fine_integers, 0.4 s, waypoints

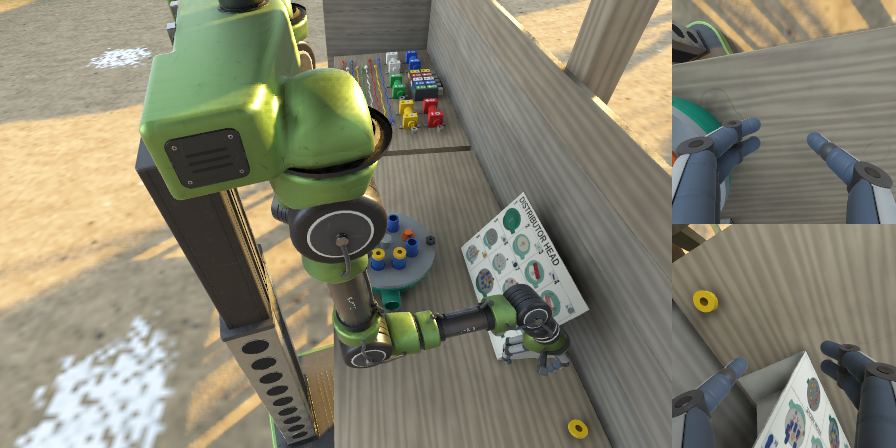R 517 -302 967, 1 0 -100, -82 57 0, 79, tips 0 -49 145, 12 47 146, -12 48 147. L 336 491 967, -1 -1 -100, 48 88 -1, 50, tips 0 34 146, 12 -33 146, -12 -33 147. Base. Camera 16 -561 1888, 13 68 -72, 96 -26 -7
51661,-30181,96693,-14459,27800,17,7930,0,-4890,14529,1151,4734,14634,-1152,4766,14654,33639,49136,96732,-7775,-30397,115,5009,0,3394,14553,1151,-3339,14649,-1152,-3311,14697,0,0,0

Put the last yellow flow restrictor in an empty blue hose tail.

59427,-44549,90206,-8627,30143,-157,7848,0,-4849,14526,1152,4707,14612,-1152,4765,14622,33641,49097,96746,-7775,-30402,103,5060,0,3440,14552,1152,-3340,14654,-1152,-3310,14701,6,-3,-1
